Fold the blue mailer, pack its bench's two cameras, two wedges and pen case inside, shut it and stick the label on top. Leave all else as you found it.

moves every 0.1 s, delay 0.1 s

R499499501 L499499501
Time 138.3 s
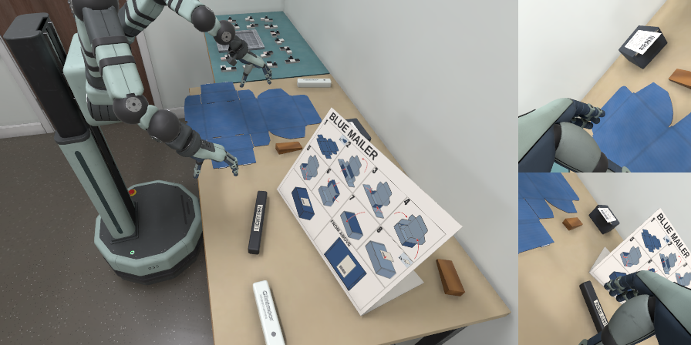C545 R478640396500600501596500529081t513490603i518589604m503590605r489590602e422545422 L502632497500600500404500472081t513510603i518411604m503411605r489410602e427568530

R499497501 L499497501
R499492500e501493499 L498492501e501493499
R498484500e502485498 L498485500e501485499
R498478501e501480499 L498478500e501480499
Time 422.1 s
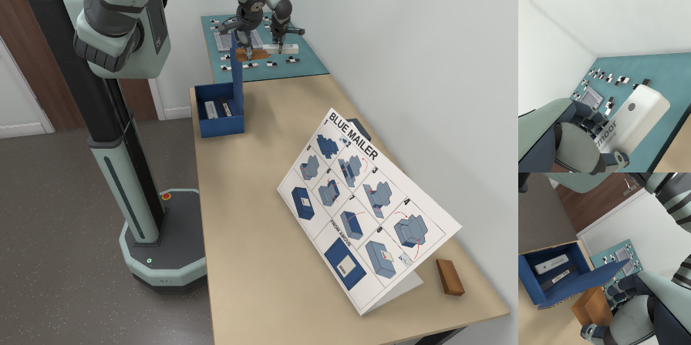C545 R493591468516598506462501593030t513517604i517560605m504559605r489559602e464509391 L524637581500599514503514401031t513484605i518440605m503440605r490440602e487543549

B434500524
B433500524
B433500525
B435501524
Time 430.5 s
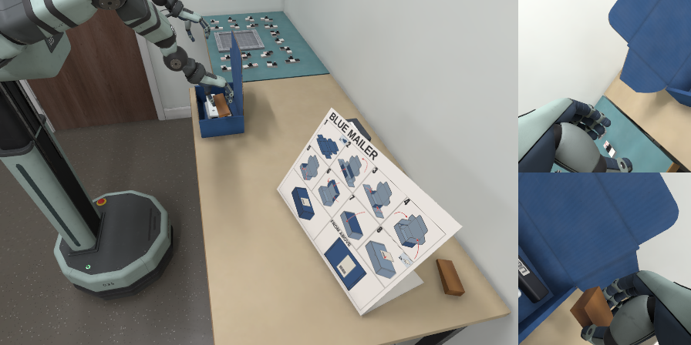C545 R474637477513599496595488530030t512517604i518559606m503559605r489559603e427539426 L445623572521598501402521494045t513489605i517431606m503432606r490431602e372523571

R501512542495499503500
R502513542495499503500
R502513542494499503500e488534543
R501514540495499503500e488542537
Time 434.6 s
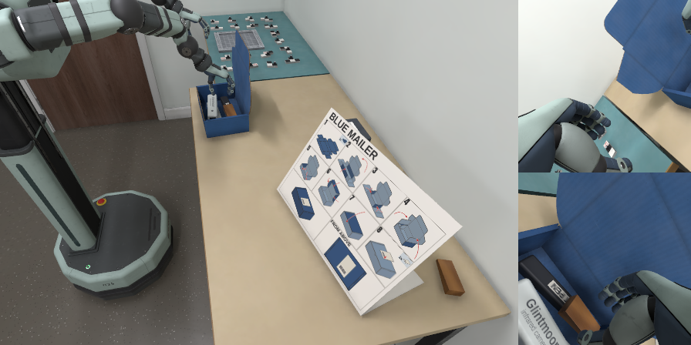C545 R468648510499600493597502523045t513511604i517568606m503568605r489568602e420564456 L444623572521598501402521494045t513489605i517431606m503432606r490431602e372522571

R475511516504506507500
R485506509
R494501503
hold
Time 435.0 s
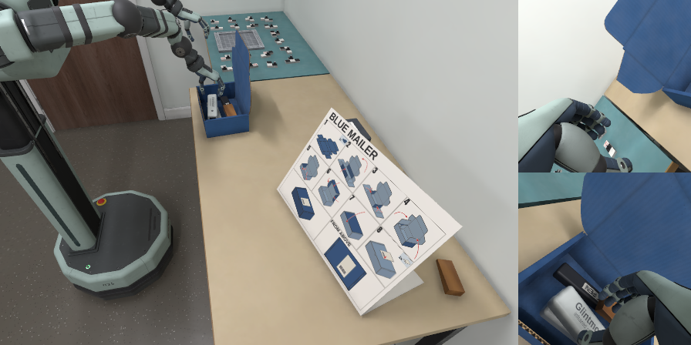C545 R460652516491600498598509517045t513511604i517568606m503568605r489568602e418567459 L444623572521598501402521494045t513489605i517431606m503432606r490431602e372522571

hold
hold
hold
R500499498
hold
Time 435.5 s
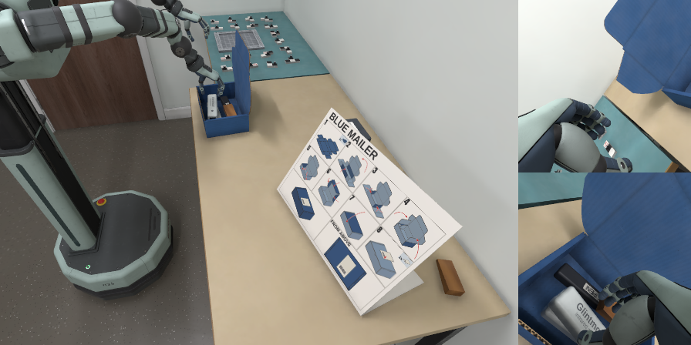C545 R460652516492600498598509517045t513511604i517568606m503568605r489568602e418567459 L444623572521598501402521494045t513489605i517431606m503432606r490431602e372522571

R500499498
hold
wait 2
R499509499
R499520499
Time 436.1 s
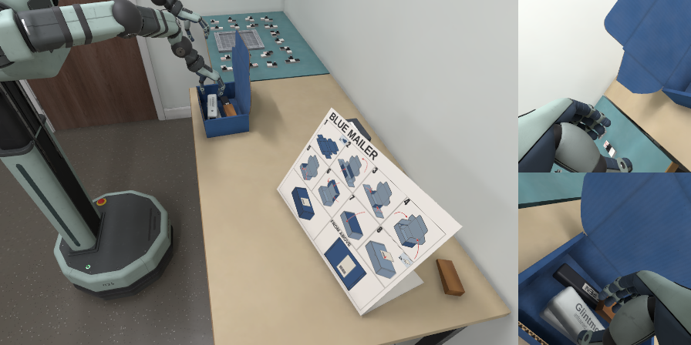C545 R460652516492600498598509517045t513511604i517568606m503568605r489568602e418567459 L444623572521598501402521494045t513489605i517431606m503432606r490431602e372522571

R498524500
R499521500
R499513499
hold
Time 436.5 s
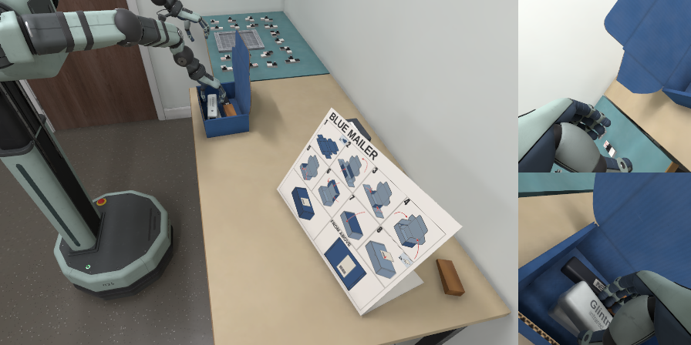C545 R460662516491600498598509516045t513511604i517568606m503568605r489568602e415574462 L444623572521598501402521494045t513489605i517431606m503432606r490431602e372522571

hold
Rt500502500i500498500m500498500r500498500
Rt500505500i500494500m500495500r500494500
R499499498t500509500i500491500m500492500r500491500
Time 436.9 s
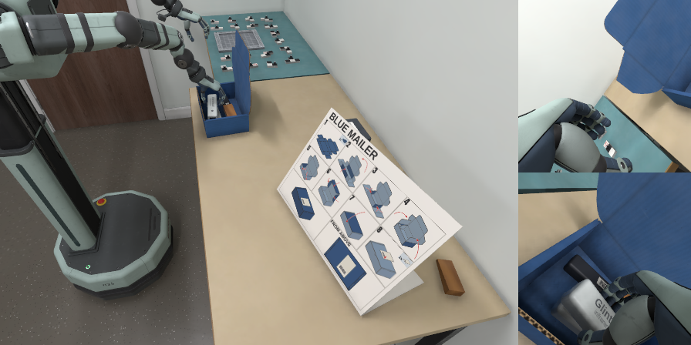C545 R460663517492600498598509517043t513511604i517567606m503567605r489567602e415575462 L444623572521598501402521494045t513489605i517431606m503432606r490431602e372522571

Rt500511500i500489500m500490500r500489500
Rt500505500i500496500m500489500r500494500
Rt501513497i500492498m500498499r501497499
Rt502529491i500485495m500497497r501495499
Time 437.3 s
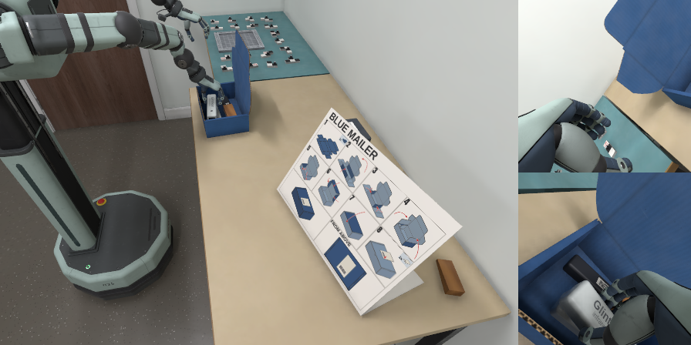C545 R460663517492600498598509516034t513514605i517560606m503559606r489558603e415575462 L444623572521598501402521494045t513489605i517431606m503432606r490431602e372522571

Rt504540484i500479493m500493496r501494498
Rt503537485r500494498
R499499498501497500500t503538484i499476492m501489497
R498498498501494500500
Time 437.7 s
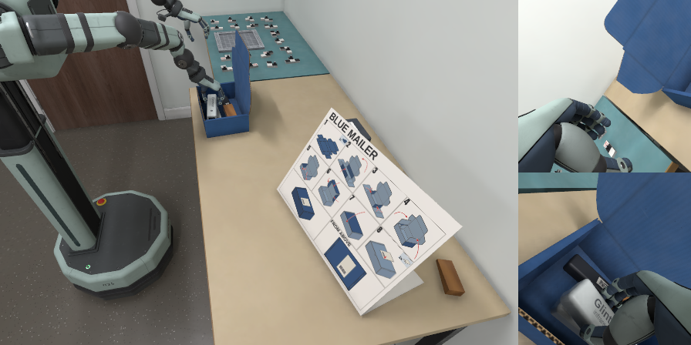C545 R460663517492600498598509517031t514517604i518561606m503560605r489559602e415575462 L444623572521598501402521494045t513489605i517431606m503432606r490431602e372522571

R498498498500493500500
R499499498500493500500
R499499499500493500500
R498499499500493500500t501529490i499482494m500492497r501496499
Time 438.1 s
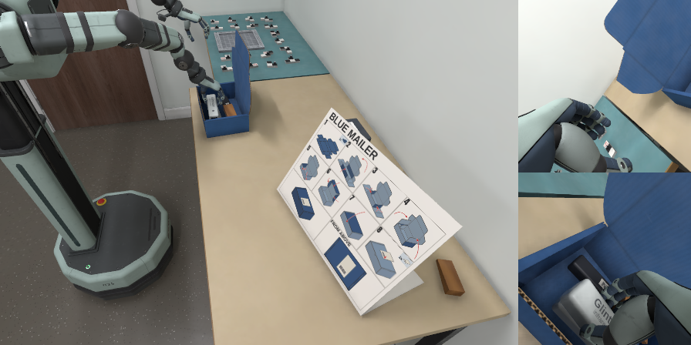C545 R460663516492600498596508527031t514517605i518561606m504560605r489559602e418573459 L444623572521598501402521494045t513489605i517431606m503432606r490431602e372522571

Rt500510498i500494499m500497499r500499500
Rt500499500i501500500m500501500r500501500
Ri500501500
Ri500501500m500501500r500501500
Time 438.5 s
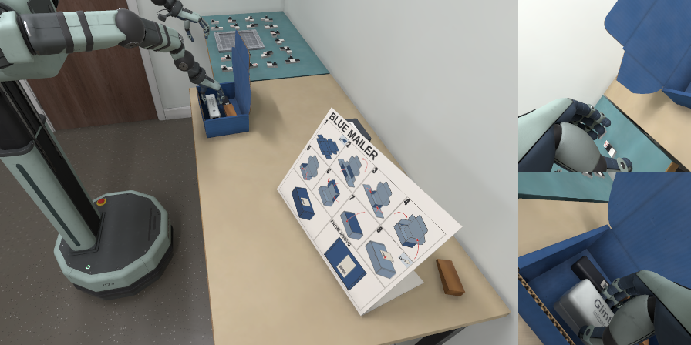C545 R460663516492600497594508532035t514514605i518562606m503561605r489560602e418572458 L444623572521598501402521494045t513489605i517431606m503432606r490431602e372522571

Rt500501500i500501500m500501500r500501500
Rt500498500i500503500m500503500r500503500
Rt500494499i500507500m500506500r500507500
Rt499494499m500507500r500507500
Rt499497500i500503500m500504500
R499497498t499500500m500501500
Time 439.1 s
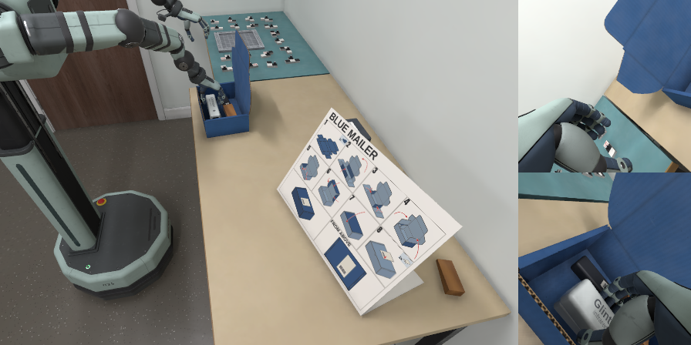C545 R460663516492600497594508532046t514510604i518568606m503567605r489566602e418572458 L444623572521598501402521494045t513489605i517431606m503432606r490431602e372522571

R499485498t499502501i500499500
R499472498e506484493
R498467498t500501500
R498469498t500501500
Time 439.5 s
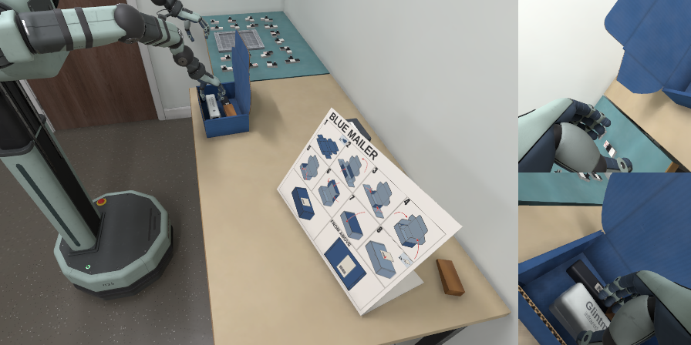C545 R460656517492600497594508532046t513510605i518568606m503568605r489568602e420568456 L444623572521598501402521494045t513489605i517431606m503432606r490431602e372522571

R498480498
hold
hold
hold
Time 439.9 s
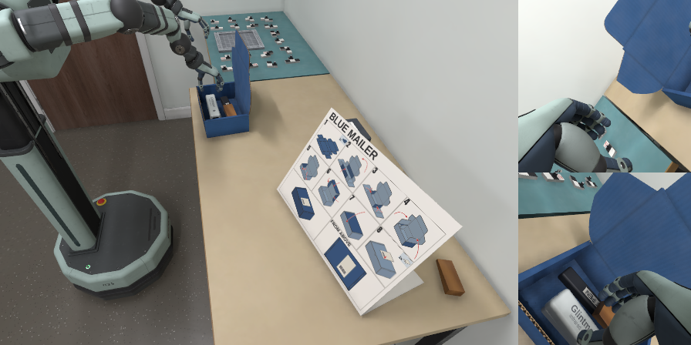C545 R459648516492600497594508532045t513511605i518568606m503568605r489568602e421562454 L444623572521598501402521494045t513489605i517431606m503432606r490431602e372522571

hold
hold
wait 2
R494491478t500496500i500503500m500504500r500504500 L496498500500499500500
R488483458499500500500t500492500i500507500m500507500r500508500 L492498502500498500500
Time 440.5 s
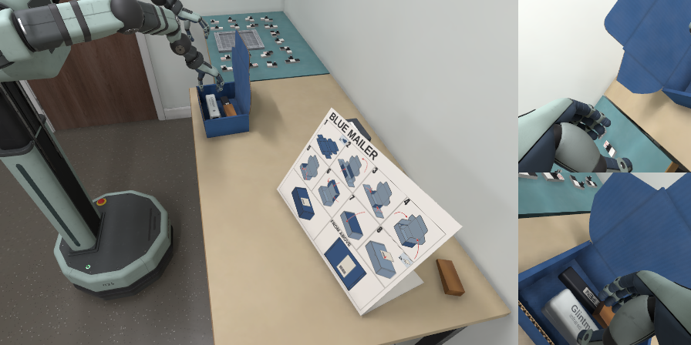C545 R459648516492600497594508532045t513511605i518568606m503568605r489568602e421562454 L444623572521598501402521494045t513489605i517431606m503432606r490431602e372522571

R487479450m500507500 L490497501500497500500
R486479451500500501500 L490497501501497500500
R487481451 L490498503501497500500
R488483451e506483455 L490498504500498500500e493500506
